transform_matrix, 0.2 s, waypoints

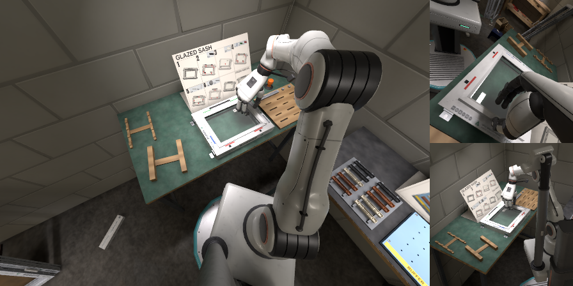R 589 176 71, 17 -15 -97, -72 65 -22, 33, tips 21 39 176, 33 93 178, 9 93 178, -14 56 92, -31 56 84. Base. Camera 4 178 698, 46 15 -87, 32 -95 0
matrix: -0.668 -0.724 0.168 0.589 -0.744 0.652 -0.146 0.176 -0.004 -0.223 -0.975 0.071; gripper: 0.033; thumb: 0.021 0.039 0.176; index: 0.033 0.093 0.178; middle: 0.009 0.093 0.178; ring: -0.014 0.056 0.092; little: -0.031 0.056 0.084
base: 0.000 0.000 0.000

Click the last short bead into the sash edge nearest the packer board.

matrix: -0.668 -0.728 0.157 0.582 -0.744 0.653 -0.141 0.181 0.000 -0.211 -0.978 0.066; ring: -0.014 0.056 0.093; little: -0.030 0.055 0.084
